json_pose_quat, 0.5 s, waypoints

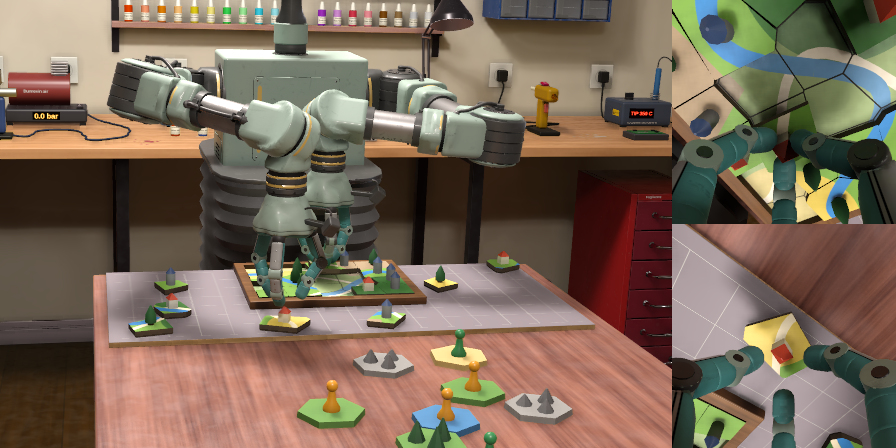R 593 -100 815, 0 0 -100, 11 -99 0, 35, tips 0 -26 146, 22 13 147, -22 12 146. L 363 8 805, 0 0 -100, 100 -1 0, 13, tips 0 14 145, 13 -7 146, -13 -7 146. Base. Camera 2166 -373 1299, -95 21 -23, 21 98 3
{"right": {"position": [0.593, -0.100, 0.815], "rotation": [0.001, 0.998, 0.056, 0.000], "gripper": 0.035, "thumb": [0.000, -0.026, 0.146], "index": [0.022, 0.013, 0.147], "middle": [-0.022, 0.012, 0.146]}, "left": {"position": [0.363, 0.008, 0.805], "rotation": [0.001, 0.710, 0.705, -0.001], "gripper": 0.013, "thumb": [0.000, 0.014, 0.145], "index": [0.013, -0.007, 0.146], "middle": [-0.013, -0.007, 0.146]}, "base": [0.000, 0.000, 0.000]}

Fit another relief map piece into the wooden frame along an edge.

{"right": {"position": [0.592, -0.098, 0.815], "rotation": [0.000, 0.998, 0.055, 0.000], "gripper": 0.036, "thumb": [0.000, -0.025, 0.146], "index": [0.022, 0.013, 0.146]}, "left": {"position": [0.363, 0.010, 0.805], "rotation": [0.001, 0.709, 0.705, 0.000], "gripper": 0.000, "thumb": [0.000, 0.005, 0.141], "index": [0.000, -0.001, 0.139], "middle": [0.000, -0.001, 0.139]}}
